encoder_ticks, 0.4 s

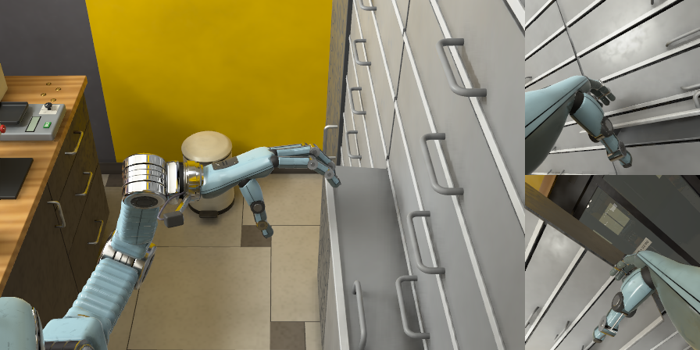R joints 60 65 14 132 -108 80 -46, 406 -128 1763, 23 97 4, 97 -22 -7, 108, tips 16 23 126, 25 155 127, 7 155 127, -11 156 122, -28 156 103. L joints 8 71 61 130 67 -87 44, 377 419 1644, 59 -15 -79, -78 -35 -52, 108, tips 16 -23 126, 25 -155 127, 7 -155 127, -11 -156 122, -28 -156 103. Torso joints 709. Camera 342 -381 2363, -2 77 -64, 100 1 -1
2726,2791,2203,3554,817,2959,1525,108,16,23,126,25,155,127,7,155,127,-11,156,122,-28,156,103,2139,2852,2740,3524,2806,1059,2554,108,16,-23,126,25,-155,127,7,-155,127,-11,-156,122,-28,-156,103,709

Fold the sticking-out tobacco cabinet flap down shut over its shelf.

2726,2791,2203,3554,817,2959,1525,108,16,23,126,25,155,127,7,155,127,-11,156,122,-28,156,103,2099,2850,2699,3516,2789,1099,2394,108,16,-23,126,25,-155,127,7,-155,127,-11,-156,122,-28,-156,103,709
